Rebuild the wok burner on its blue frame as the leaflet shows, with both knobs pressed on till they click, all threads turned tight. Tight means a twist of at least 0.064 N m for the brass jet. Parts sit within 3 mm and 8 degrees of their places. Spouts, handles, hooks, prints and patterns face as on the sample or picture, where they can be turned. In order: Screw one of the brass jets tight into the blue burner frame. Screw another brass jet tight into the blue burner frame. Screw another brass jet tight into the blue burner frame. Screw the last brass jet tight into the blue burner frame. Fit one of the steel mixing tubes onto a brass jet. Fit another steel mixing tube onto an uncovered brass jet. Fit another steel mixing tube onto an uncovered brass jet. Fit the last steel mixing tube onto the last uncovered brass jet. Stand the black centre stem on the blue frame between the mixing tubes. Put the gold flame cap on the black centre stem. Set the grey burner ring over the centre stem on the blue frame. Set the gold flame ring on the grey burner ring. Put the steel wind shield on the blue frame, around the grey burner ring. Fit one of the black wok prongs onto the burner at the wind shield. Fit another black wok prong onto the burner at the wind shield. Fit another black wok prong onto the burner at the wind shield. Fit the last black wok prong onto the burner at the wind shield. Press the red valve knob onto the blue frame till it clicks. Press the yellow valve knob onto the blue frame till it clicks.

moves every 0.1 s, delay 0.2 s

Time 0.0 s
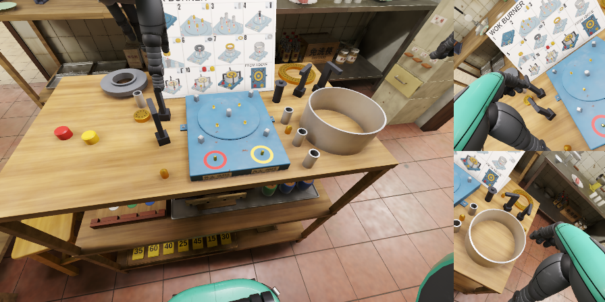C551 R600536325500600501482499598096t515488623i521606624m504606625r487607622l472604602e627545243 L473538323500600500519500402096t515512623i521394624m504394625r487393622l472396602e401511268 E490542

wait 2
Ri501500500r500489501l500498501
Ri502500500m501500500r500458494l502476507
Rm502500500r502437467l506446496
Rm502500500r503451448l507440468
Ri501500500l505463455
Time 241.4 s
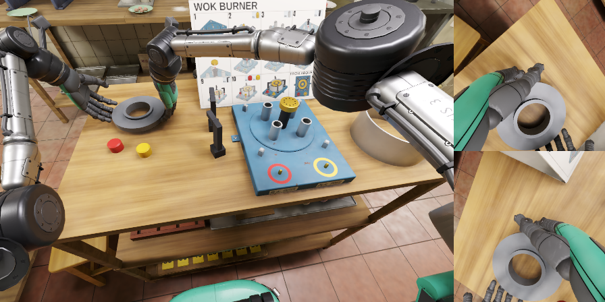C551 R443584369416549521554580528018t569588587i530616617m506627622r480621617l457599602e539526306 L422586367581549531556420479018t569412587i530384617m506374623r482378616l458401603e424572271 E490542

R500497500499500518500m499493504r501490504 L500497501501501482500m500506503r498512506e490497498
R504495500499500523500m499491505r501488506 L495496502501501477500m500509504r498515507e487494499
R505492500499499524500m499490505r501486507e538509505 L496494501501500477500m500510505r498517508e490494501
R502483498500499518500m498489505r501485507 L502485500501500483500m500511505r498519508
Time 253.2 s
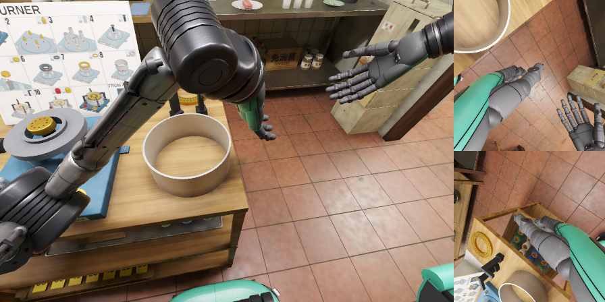C551 R562550353403521515525589539027t569588587i531626612m506635618r480627613l455607598e626530254 L527547320589519541533411469027t569412587i531374612m505366618r480373613l455393598e433569275 E490542

B500490500
B500495500
hold
hold
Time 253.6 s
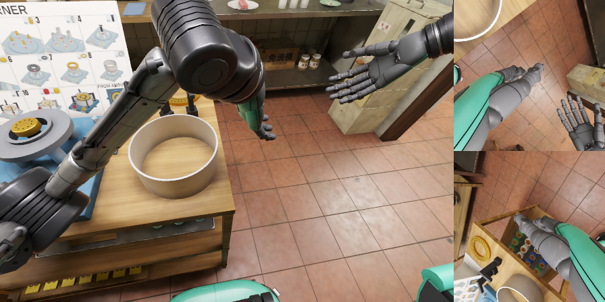C551 R562550353403521515525589539027t569588587i531626612m506635618r480627613l455607598e626530254 L527547320589519541533411469027t569412587i531374612m505366618r480373613l455393598e433569275 E490542

hold
hold
hold
Rt501499500
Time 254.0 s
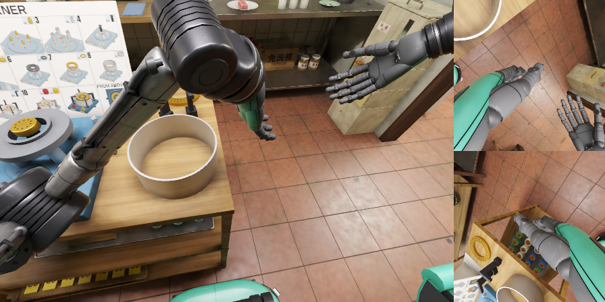C551 R562549353403521515525588539027t569588587i531626612m506635618r480627613l455607598e626530254 L527546320589519541533411469027t569412587i531374612m505366618r480373613l455393598e434569275 E490542

Rt505484510i498496504m500497502r501494503
Rt498451529i496489508m500488505r503466509l504485506
Rt470422536i494488508m500481506r508425490l514453503
Rt447425525i495485508m501480504r509425456l522436475
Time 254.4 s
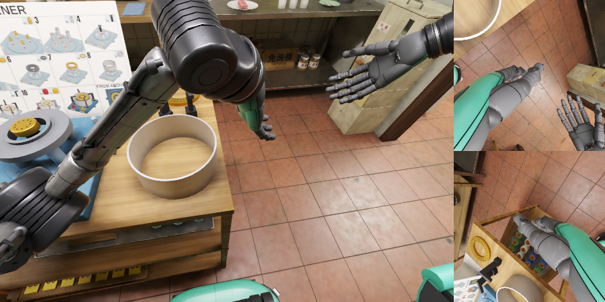C551 R562549353403521515525589539030t571584589i531625613m506634619r480625614l455607598e626530254 L527547320589519541533411469027t569412587i531374612m505366618r480373613l455393598e433569275 E490542

Rt452451509m501484502r507456446l517453456
Rt473473498l511484462
Rt489488497l503499484
Rt495494498r500500497l501501496
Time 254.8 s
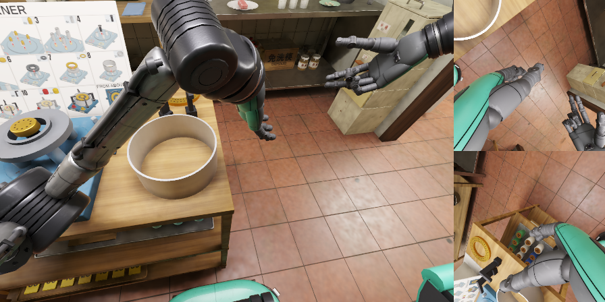C551 R562549353403521515525589539094t527500626i524608623m506610625r490540579l476539577e626530254 L527547320589519541533411469027t569412587i531374612m505366618r480373613l455393598e433569275 E490542

Rl501500498
R496501501501498499500t499506501i500491501m500496500 L495500499
R487504506505493496500t500512501i500485501m500490500 L484501498
R475509511509488492500t500511501i500485501m500488500 L470502496
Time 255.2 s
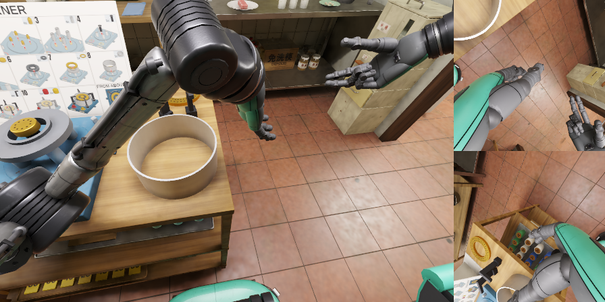C551 R562549353403521515525589539096t515488623i524606624m507606625r490540567l479539560e626530254 L527547320589519541533411469027t569412587i531374612m505366618r480373613l455393598e433569275 E490542

R463513516513482488500t500512500i500487500m500488500 L457503495
R455515519515478486500t500512500i500487500m500488500 L448504493e459509477
R452516521517476485500t500512500i500488500m500488500 L444504493e455508472
R451517521518476485500t500511500i500495500m500488500 L444504492e456507467
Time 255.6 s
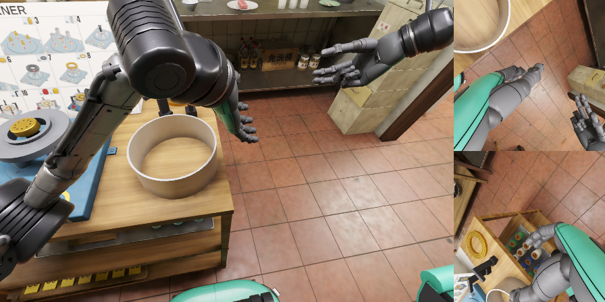C551 R553553357404529503526581553074t515501625i524588625m507593625r490540567l479539559e623528262 L517547319589519541533411469027t569412587i531374612m505366618r480373613l455393598e425572270 E490542

R451517520518476484500t500502500m500499500 L444504492
R451516520518477484500t501516498i499491499m500493499r500501498l500501499 L444504492
R450516519517477485500t500501500i500498500m500496500r500500499l500501500e464496539 L444504492
R449517519517476485500t500508499i500495500m500494499e460495537 L444504492
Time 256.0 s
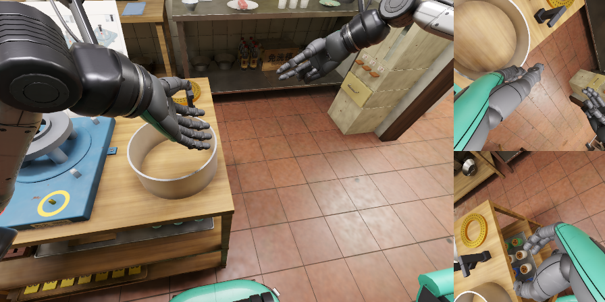C551 R534561364416551481519560578050t515514625i524578625m507580625r490540567l479539559e613527279 L494549315589519541533411469027t569412587i531374612m505366618r480373613l455393598e408575257 E490542

R450517519518476484500t499496500i500503500m500499500r500500501l500500501 L444504493
R450517519518476484500i500503500 L444504493
R450517519518477485500 L444504492
R449517518518476485500 L444504492
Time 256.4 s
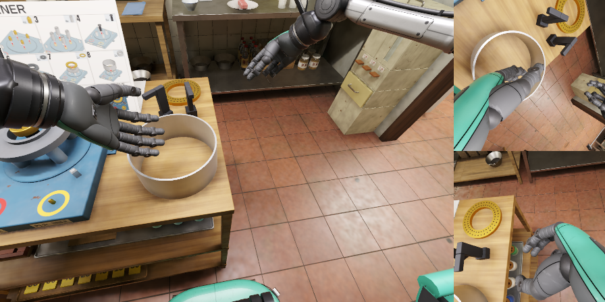C551 R515568372438573471500537593038t515521624i524573625m507575625r490540566l478540559e597525294 L471551311589519541533411469027t569412587i531374612m505366618r480373613l455393598e394575238 E490542

R449518518518476485500e445502520 L444504492
R449518518518476485500e441502516 L444504493
R450518518519477485500 L444504493
R450519516518477485500 L444505493
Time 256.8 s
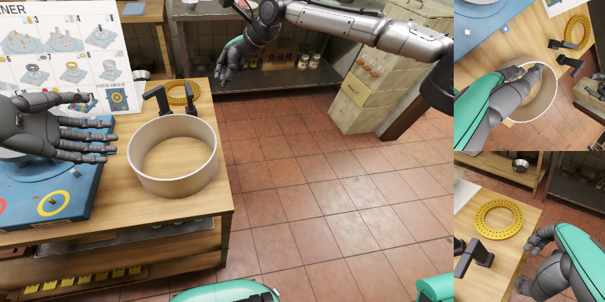C551 R495576379465590474473516595043t515518624i524577625m507576625r490540566l478540560e576527304 L449552308589519541533411469027t569412587i531374612m505366618r480373613l455393598e389575220 E490542

R451518516518477485500 L444505492
R458518514515480487500 L444505492
R473519510510487492500 L444505492e502503494
R488518505505494496500 L444504493
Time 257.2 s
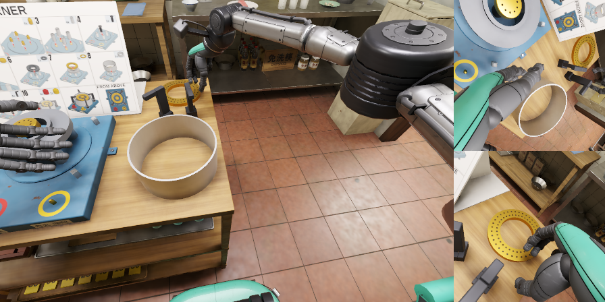C551 R476584386491599491444503583043t515518624i524577625m507576625r490540566l478540560e549531307 L426554305589519541533411468027t569412587i531374612m505366618r480373613l455393598e390577210 E490542

R497511503 L445504493
L446504493e490485491
L445505492e488481490
L444504492
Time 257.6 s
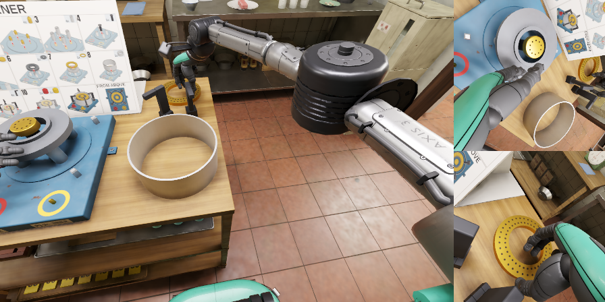C551 R469590389500600499435501576043t515518624i524577625m507576625r490540566l478540560e535535304 L403555301590518541533411468027t569412587i531374612m505366618r480373613l455393598e390576208 E490542

L445504492e488482498
L453507494e488479495
L469514496e493487494
L485515498
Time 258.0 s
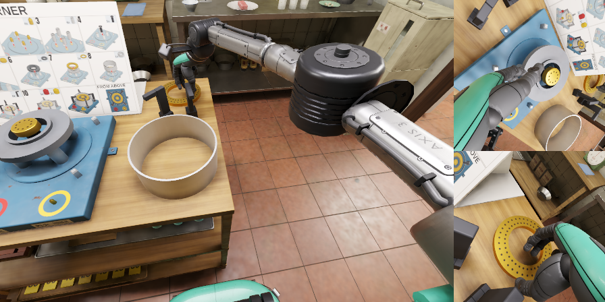C551 R469590389500600499435500576043t515518624i524577625m507576625r490540566l478540560e535536304 L384557298590518541533411468027t569412587i531374612m505366618r480373613l455393598e385569206 E490542

L496511499
hold
hold
hold
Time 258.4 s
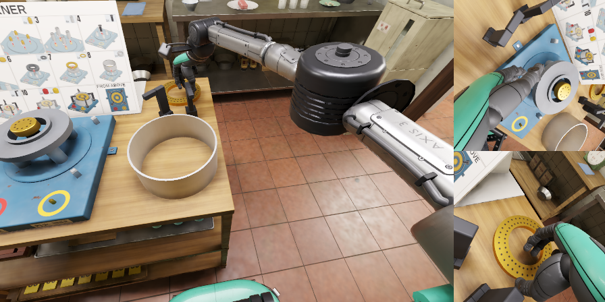C551 R469590389500600499435501576043t515518624i524577625m507576625r490540566l478540560e535535304 L372562296589518541533411468027t569412587i531374612m505366618r480373613l455393598e383566204 E490542

R501506500501500500500
R502512500
R503515500 L500500500
R502514501
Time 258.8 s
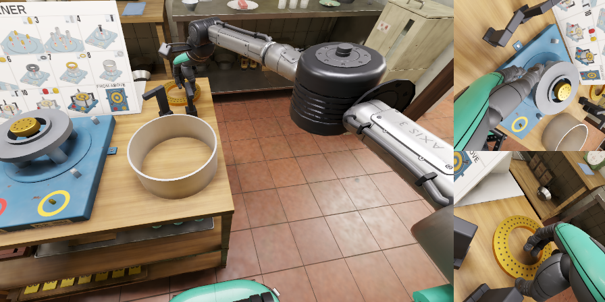C551 R469591389500600500435500576043t515518624i524577625m507576625r490540566l478540560e535536304 L372562296589519541533411468027t569412587i531374612m505366618r480373613l455393598e383566204 E490542

R501514500
R500513499
R500507500
hold
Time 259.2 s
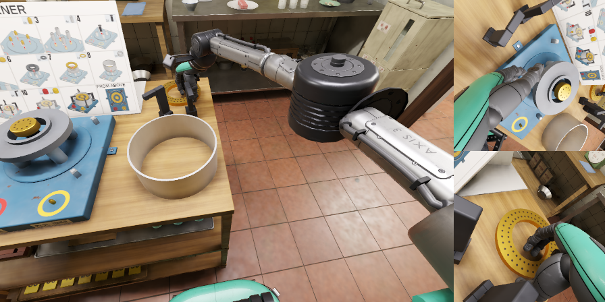C551 R469597389500600500435500576043t515518624i524577625m507576625r490540566l478540560e535539304 L372563296589519541533411469027t569412587i531374612m505366618r480373613l455393598e383566204 E490542

R500500500
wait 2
Rt500505500i500495500m500496500
hold
Ri500495500m500496500
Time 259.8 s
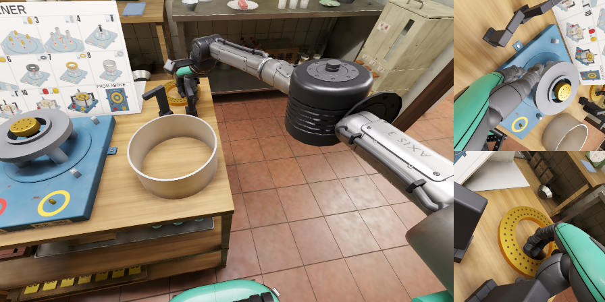C551 R469599389500600500435500576043t515518624i524577625m507576625r490540566l478540560e534540303 L372562296589519541533411469027t569412587i531374612m505366618r480373613l455393598e383566204 E490542

Rt500503500i500496500m500496500
Ri500496500m500496500
Rt500503500i500496500m500496500
Rt500503500i500496500m500496500
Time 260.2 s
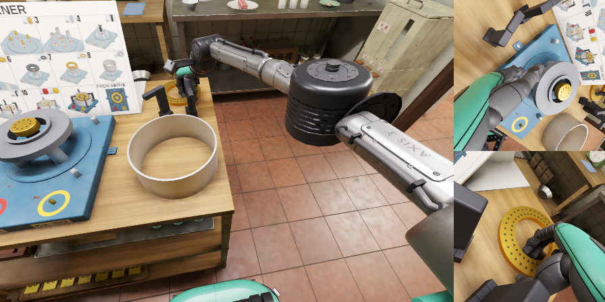C551 R469599389500600500435500576033t515523624i524570625m507571625r490540566l478540560e534540303 L372562296589519541533411469027t569412587i531374612m505366618r480373613l455393598e383566204 E490542

Rt500503500i500501500m500501500
Rt500503500i500501500m500501500
Rt500500501
Rt500503499i500496499m500497499r500500499l501500499
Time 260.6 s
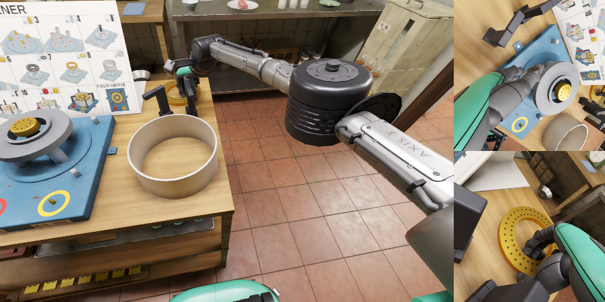C551 R469599389500600500435500576027t515526624i524569625m507569625r490540566l478540560e534540303 L372562296589519541533411469027t569412587i531374612m505366618r480373613l455393598e383566204 E490542

Rt501508498i499494499m500494499r500500497l501500497
R505500499i499494499
R513499496t500508498i499494499m499495499r500500497l500500497
R521499494t500509498m499494498r500500497e537491509
R524499493t501510498i499493499m499493498r500500497l500500498
R519500494t502511497i499493498m500492497r500500497l501501498
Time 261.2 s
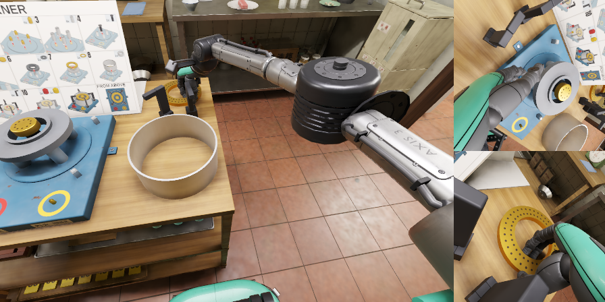C551 R471599389500600500435500576024t515528624i524567625m507568625r490540563l479540557e539539305 L372563296589519541533411469027t569412587i531374612m505366618r480373613l455393598e384566204 E490542

R510500496t503512497r500500497l501501498
Rl500501498
Rr500501498l500500498
hold
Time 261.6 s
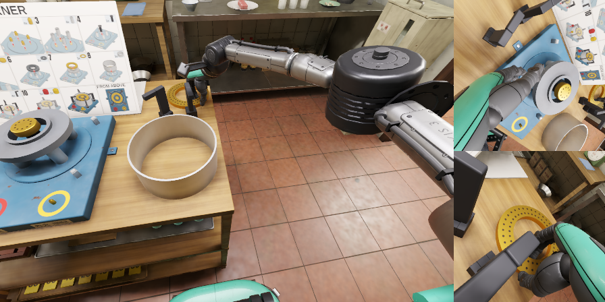C551 R478599387500600501435499576023t514528624i523566625m507568625r491540559l479540554e549537307 L372563296589519541533411469027t569412587i531374612m505366618r480373613l455393598e383566204 E490542

Rt502509498i500496499m499494498l500501499
Rt501503500i500498500m500498500l500501500
Rt500499500i500501500m500501500r500499501l500500501
R500499500t500499500i500501500m500501500
R500498500t500499500i500502500m500502500
R500490500t500498500i500502500m500503500
R502481500t500494500i500506500m500506500r500500501l500500501
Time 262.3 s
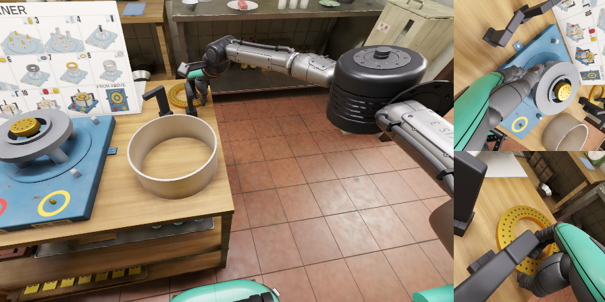C551 R478599387500600500435500576027t514526624i524567625m507569625r491540558l479541553e550537307 L372563296589519541533411469027t569412587i531374612m505366618r480373613l455393598e383566204 E490542

R510473497t501492500i500507500m500506500r500500502
R517472493i500506500r499501505l500500502
R519475493l501498503
R515482494m499501500r500500504l501498503
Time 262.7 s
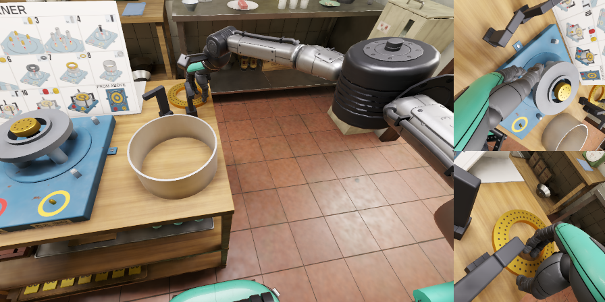C551 R479593386500600500435500576038t514521624i524573625m507574625r491540559l478541554e553534307 L372563296589519541533411469027t569412587i531374612m505366618r480373613l455393598e383566204 E490542

R508491496r500500502l500499504
Rr500500502l500500502
R500500500l500500502
hold
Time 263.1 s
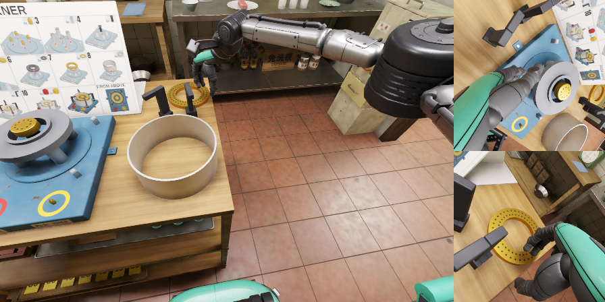C551 R485586384500600501435499576043t515517624i524576625m506576625r490540564l479539557e562529307 L372563296589519541533411469027t569412587i531374612m505366618r480373613l455393598e383566204 E490542

hold
Rt503501501i501505500m500501500
Rt525514499i503524498m501514503r500498506l500500502
Rt546535488i506544490m500537502r498509535l500501517
